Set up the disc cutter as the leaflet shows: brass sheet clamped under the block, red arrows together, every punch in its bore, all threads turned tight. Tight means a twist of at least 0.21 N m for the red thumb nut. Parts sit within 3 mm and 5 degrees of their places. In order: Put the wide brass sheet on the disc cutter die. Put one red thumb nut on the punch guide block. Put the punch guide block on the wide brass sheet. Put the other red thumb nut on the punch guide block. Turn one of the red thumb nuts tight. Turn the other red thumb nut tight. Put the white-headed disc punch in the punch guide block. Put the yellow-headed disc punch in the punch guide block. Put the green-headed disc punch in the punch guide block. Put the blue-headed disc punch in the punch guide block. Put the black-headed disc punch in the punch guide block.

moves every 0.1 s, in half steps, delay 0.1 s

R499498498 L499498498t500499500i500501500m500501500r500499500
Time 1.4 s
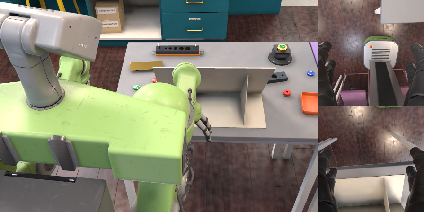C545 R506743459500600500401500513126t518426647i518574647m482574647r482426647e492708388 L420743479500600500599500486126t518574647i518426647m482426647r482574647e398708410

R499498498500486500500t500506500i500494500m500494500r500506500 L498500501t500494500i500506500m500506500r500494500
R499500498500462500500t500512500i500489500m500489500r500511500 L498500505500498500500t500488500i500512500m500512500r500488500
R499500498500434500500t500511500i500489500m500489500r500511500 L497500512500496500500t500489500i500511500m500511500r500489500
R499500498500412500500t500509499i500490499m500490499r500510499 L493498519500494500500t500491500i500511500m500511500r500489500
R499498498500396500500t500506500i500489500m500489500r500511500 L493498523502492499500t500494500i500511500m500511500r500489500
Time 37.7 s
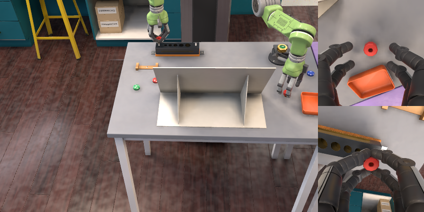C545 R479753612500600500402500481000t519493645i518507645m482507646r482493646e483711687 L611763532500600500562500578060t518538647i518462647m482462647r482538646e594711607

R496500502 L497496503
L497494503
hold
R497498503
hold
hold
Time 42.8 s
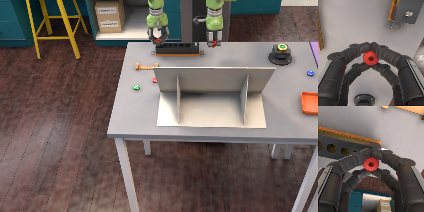C545 R479757612500600500402500481000t519494645i518507645m482507645r482493645e483713687 L535749597500600499488501599000t519504647i518493647m482493645r482508645e573714659

L427508566501480502500
L449516547501484502500
L471520528501490502500
L489514514
L496504506
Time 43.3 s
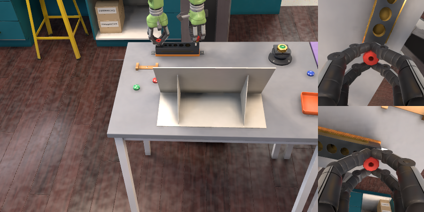C545 R479757612500600500402500481000t519494645i518506645m482507645r482493645e483713687 L522753609500600499475501597000t519504647i518493647m482493645r482508645e572718661

L499500503
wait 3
L501500502
hold
L503500501
hold
hold
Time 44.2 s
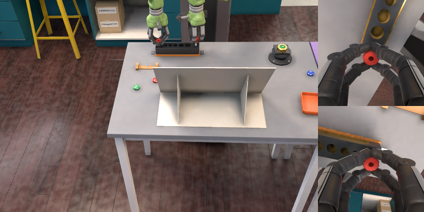C545 R479757612500600500402500481000t519494645i518506645m482507645r482493645e483713687 L522753609500600500475500597000t519504647i518493647m482493645r482508645e572718661

hold
L499500503
L499502503
L499504503
L499506503
L498506501
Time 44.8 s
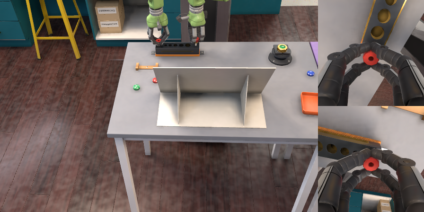C545 R479757612500600500402500481000t519494645i518506645m482507645r482493645e483713687 L521755609500600500475500597000t519504647i518493647m482493645r482508645e572719661

L501508502
L501510502
L501512502
L501508502
hold
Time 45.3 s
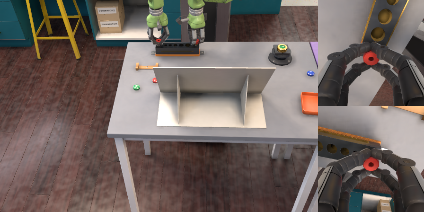C545 R479757612500600500402500481000t519494645i518507645m482507645r482493645e483713687 L521757609499600500475500597000t519504646i518493647m482493645r482508645e572721661

hold
R499502503500502500500t500505498i500493497m500492497r500508497 L501502502499502498500t500492497i500511495m500507497r500493497
R499502503501504502500t500508496i500488494m500487494r500513494 L501502502500504500500t500489494i500516492m500512494r500488494
R499500503501504502500t500509496i500487494r500514494 L501502502500504500500t499488494i500517491r500487494
R499500503500506500500m500487494r500514493 L501500502502504499500m500512494
L500500500499506498500
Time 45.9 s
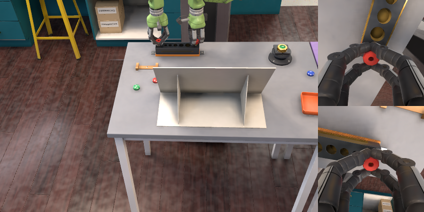C545 R479757612500600500401500483000t519494645i518506645m482506645r482494645e483713687 L522757609499600500477500597000t519504646i518493646m482495644r482505644e572721661

R499500503500506500500 L500500500499506498500
R499500503500508500500 L501500502500508500500i500517492
R501500502500518500500 L501500502500518500500
R501500502500552500500 L501500502500552500500
R499500503498588501500e500508500 L501500502500588500500e501496502
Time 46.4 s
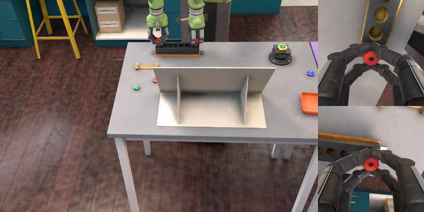C545 R479757612500600500400500502000t519494645i518505645m482504645r482495645e483714686 L522757609500600500496500600000t519504646i518493646m482496644r482505644e572720661

R499500503498608501500 L501500502500606500500
R501500502500610500500i500489495 L501500502499608498500
R501498502500610500500m500488494r500513494 L501500502499610498500
R501498502500610500500 L501500502500610500500
R501498502500608500500 L501500502500610500500
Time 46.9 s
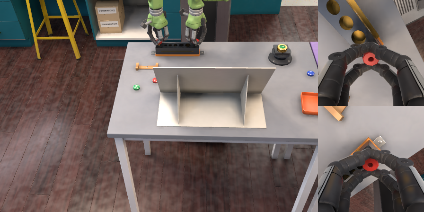C545 R479757612500600500445500584000t519496645i518502644m482504644r482495645e483718686 L522757609500600500580500560000t519501645i518495646m482496644r482505644e573717662

R500498500500608500500 L501500502500610500500
R500498500501610502500 L501498502500610500500
R500498500501610502500 L501498502500610500500
R500498500500610500500 L501500502500610500500
R498498501500610500500 L501498502498610501500e503492503
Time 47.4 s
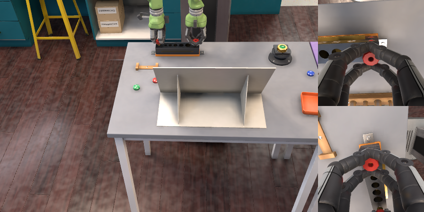C545 R479757612500600500529500596000t519496644i518503644m482504645r482496645e483722684 L522757609500600500597500476000t519501645i518495646m482496644r482505644e574713663

R498498501500610500500 L501498502498610501500e501500502
R498498501501610502500 L501498502500610500500
R499498503501610502500 L501498502500610500500e499498498
R499498503500610500500 L501498502500608500500e500504500
R499498503500610500500 L501498502498610501500
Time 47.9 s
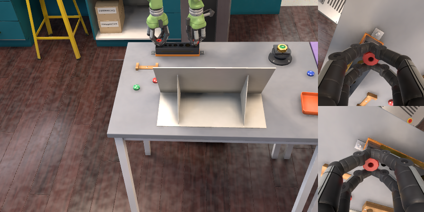C545 R479757612500600500598500519000t519496644i518503644m482504645r482496645e483722684 L522757609500600500525500403000t519501645i518495646m482496644r482505644e574712663

R499498503500610500500 L501498502500610500500e500500500
R499498503501610502500 L501498502500610500500e499504498
R499498503500608500500 L501498502500610500500
R499498503500608500500 L501498502498610501500e501498502
R499498503500610500500e500496500 L501498502498610501500e500504500
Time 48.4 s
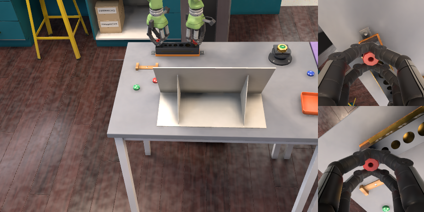C545 R479757612500600500571500429000t519497644i518503644m482505645r482496644e483722684 L522757609500600500433500425000t519501645i518495646m482496644r482505644e574711663

R499498503500610500500 L501498502500610500500
R499498503500610500500 L501498502500610500500
R499498503500610500500 L503498501500610500500
R499498503500610500500e502468510 L503498501500610500500e497510499
R499498503500610500500 L501498502500610500500e497522497
